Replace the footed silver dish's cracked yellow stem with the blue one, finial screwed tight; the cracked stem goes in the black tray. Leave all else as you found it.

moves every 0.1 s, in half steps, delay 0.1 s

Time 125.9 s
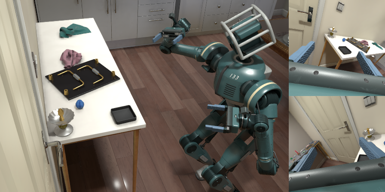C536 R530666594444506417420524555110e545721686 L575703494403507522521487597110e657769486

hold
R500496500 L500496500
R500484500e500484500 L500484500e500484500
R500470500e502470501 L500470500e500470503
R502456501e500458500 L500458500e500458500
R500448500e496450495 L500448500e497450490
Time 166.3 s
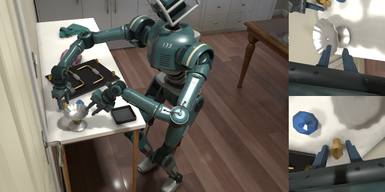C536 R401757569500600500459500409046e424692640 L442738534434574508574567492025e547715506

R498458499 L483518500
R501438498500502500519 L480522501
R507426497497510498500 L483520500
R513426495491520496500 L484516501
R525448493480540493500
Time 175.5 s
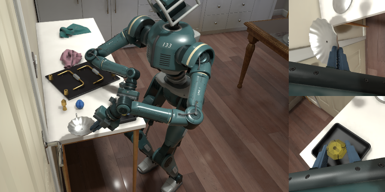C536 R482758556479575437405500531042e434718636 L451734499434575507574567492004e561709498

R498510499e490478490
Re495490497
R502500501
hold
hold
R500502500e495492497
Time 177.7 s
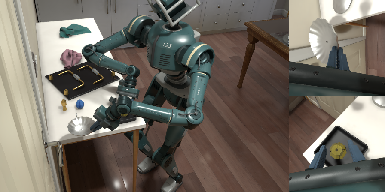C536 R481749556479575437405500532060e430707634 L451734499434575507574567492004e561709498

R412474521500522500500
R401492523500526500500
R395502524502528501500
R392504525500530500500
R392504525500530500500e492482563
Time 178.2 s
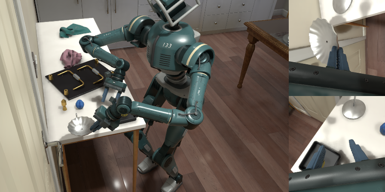C536 R456745562466575444415500552062e425701651 L451734499434575507574567492004e561709498

R394504526500528500500e495478555
R397502525500528500500e498478545
R401502523500526500500e500486542
R416502519502522501500
R434502517502518501500
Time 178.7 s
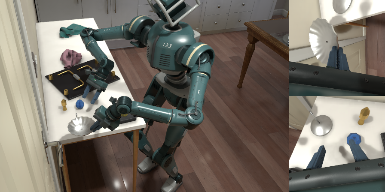C536 R428745569453575454431500572062e425697663 L451734499434575507574567492004e561709498

R455500512499514502500
R473500508499508502500
R488500504
hold
R500500500
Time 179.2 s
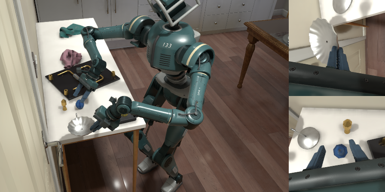C536 R419746571448575458437500578062e425696665 L451734499434575507574567492004e561709498

R500500500
R500502500500500500493
R499508502500502500500
R496518502
R496532502500502500500
R496544502500502500500
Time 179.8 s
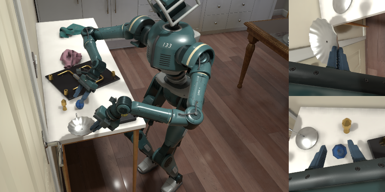C536 R418749571448575459438500578055e425698665 L451734499434575507574567492004e561709498

R499548502
R500546500e503516495
R500536500e502510494
R502526501500500500492
R502514501
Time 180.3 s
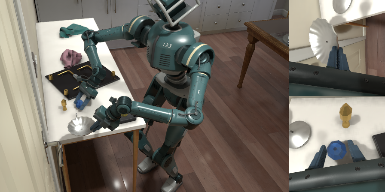C536 R418760572448575459438500579051e426702664 L451734499434575507574567492004e561709498

R500504500500500500492
R500498500500500500492
R500498500500500500492
hold
hold
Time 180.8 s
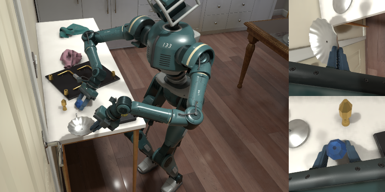C536 R418761571448575459438500579042e426702664 L451734499434575507574567492004e561709498

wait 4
R500498500
hold
hold
R500488500
R500478500
R500458500
R502442497500498500500
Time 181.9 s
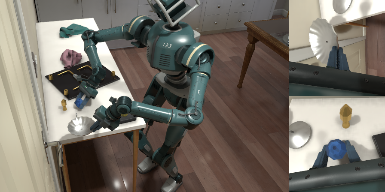C536 R418756571448575459438500579042e426701664 L451734499434575507574567492004e561709498

R506430485501488498500
R509428470501478498500
R511442459501470498500e492464487
R513462453503466500500
R516476450503464500500
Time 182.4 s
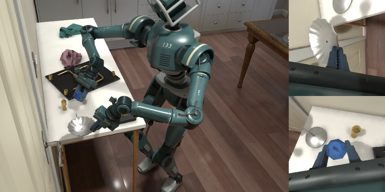C536 R420740563458576451423499564042e424692662 L451734499434575507574567492004e561709498

R516482450501464498500
R514484451501464498500
R516484453501464498500
R515482454501466498500
R513484460501470498500
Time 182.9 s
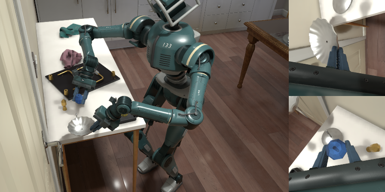C536 R425736550478578441407500536042e423690656 L451734499434575507574567492004e561709498

R509488472500478500500
R507492483500486500500
R503496492
R501498498500498500500
hold
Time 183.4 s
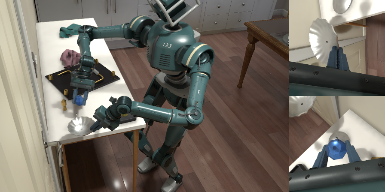C536 R426734545485578440403500524042e423689653 L451734499434575507574567492004e561709498

hold
R500500500
hold
R499500494
R498500489
R494500477
R490502461
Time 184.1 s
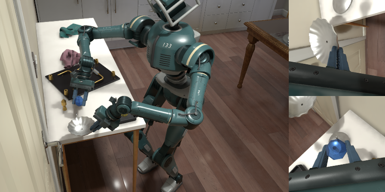C536 R426735544485578440403500524042e423689650 L451734499434575507574567492004e561709498

R489502456e503496458
R490504459
R492508470
R496516485
R499520494
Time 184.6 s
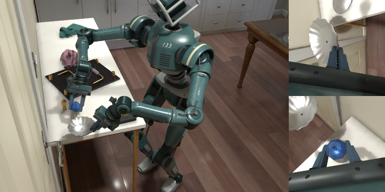C536 R423737534485578440403500524042e424690641 L451734499434575507574567492004e561709498

R500518500
R500516500
R498514499
R500516497
R501516498
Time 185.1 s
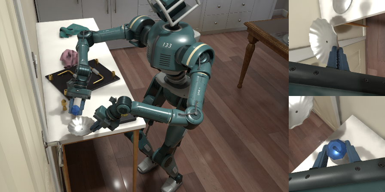C536 R423741533485578440403500524042e424692641 L451734499434575507574567492004e561709498

R501516498
R501514498
R500508500
hold
R500500500
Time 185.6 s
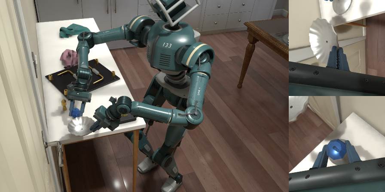C536 R423745533485578440403500524042e424694641 L451734499434575507574567492004e561709498

hold
hold
R500504500496500502500
R500512503492500501500
R502528504493500500500
R500540503494500501500
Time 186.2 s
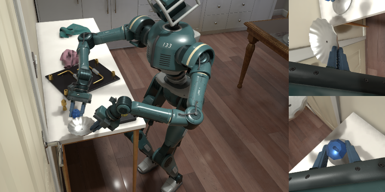C536 R423748533484576436403500524042e425696642 L451734499434575507574567492004e561709498

R502540501
R502532501
R502522501
R502516501
R502508501
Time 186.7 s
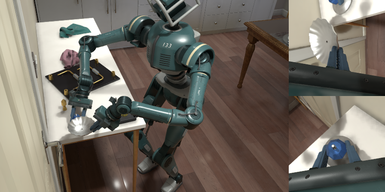C536 R423756533484575435403500524042e426701642 L451734499434575507574567492004e561709498

hold
hold
R502508501501500498516
hold
hold
hold
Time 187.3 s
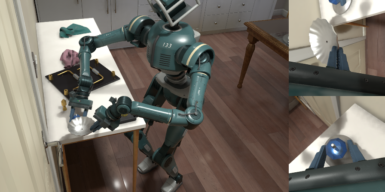C536 R423757534484575436403500524058e426701642 L451734499434575507574567492004e561709498

R500494503
R499486504e495486507
R500472510e493478510
R503456517
R503436524502498501500
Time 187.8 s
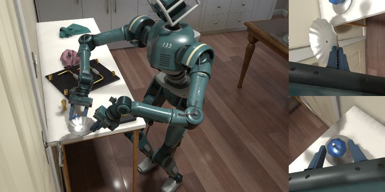C536 R423751536484575436403500524058e425697645 L451734499434575507574567492004e561709498

R504422529503494502500
R496430537511482505492 L499498504
R485454543520464509500 L495498514
R471480545528448512494 L488500528
R463496545531440515500 L481500545
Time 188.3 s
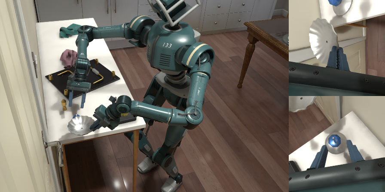C536 R421737546493582444400492500046e423687651 L450734502434575507574567492004e559709498

R461504546533434516500 L474500565
R460506547535432517500 L469500583e460516519
R458504549535432517500 L465502592
R457504551536432518500 L463502594
R457504548535434517500 L466502584
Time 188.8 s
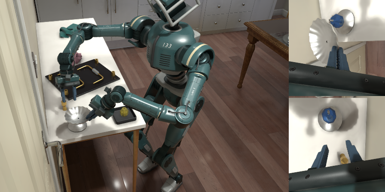C536 R410738559506596473421488440046e423683647 L441735524434575507574567492004e548712503

R459502545530440516500 L473506569
R464502538527450514500 L482510546
R469500530521458512500 L493516524
R478500521516470509500 L498514506
R487500515511480505500
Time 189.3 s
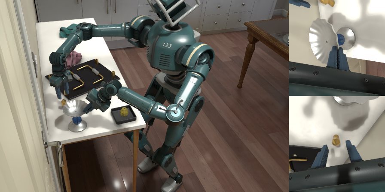C536 R401738568501600497455498411046e423680641 L437738534434575507574567492004e543714507

R493500507506490502500 L500500500
R496500502502496501500
hold
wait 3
R501502498
hold
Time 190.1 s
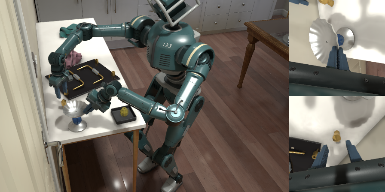C536 R400738569500600500460500409046e423680640 L437738534434575507574567492004e543715507

hold
hold
R502506501 L500502500
R502516501 L500504497
R500530500 L500508497
R500542500 L498510499
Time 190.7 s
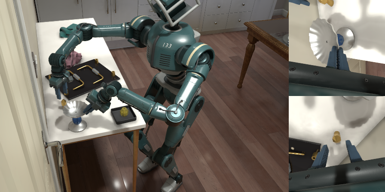C536 R400741569500600500459500409046e423681640 L437739534434575507574567492004e543715507

R500548500 L500510500
R500546500 L500506500
R500544500
R500542500 L500500500
R500534500
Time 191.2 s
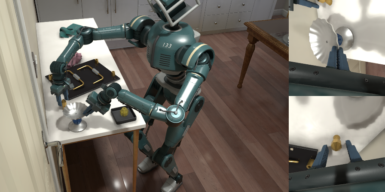C536 R400753569500600500459500409046e424687639 L437741534434575507574567492004e543716508

R502522501
R500510500
R500502500
hold
R500500500500500500460
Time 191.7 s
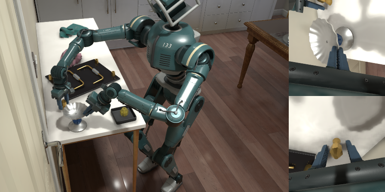C536 R400757569500600500459500409046e424688639 L437741534434575507574567492004e543716508

R500500500500500500460
R500500500500500500460
hold
hold
R500498500500500500463
hold
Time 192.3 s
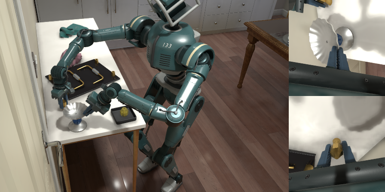C536 R400757569500600500459500409027e424688638 L437741534434575507574567492004e543716508

hold
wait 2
R500494500 L500504500
R500488500 L500508500
R500476500 L502510501
R500464500 L502510501500500500520
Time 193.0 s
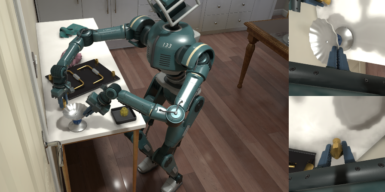C536 R400755569500600500459500409027e424687639 L437743534434575507574567492004e543716508

R500450500e498470506
R500440500
R501430498500498500500
R502426497500494500500
R507428490500486500500
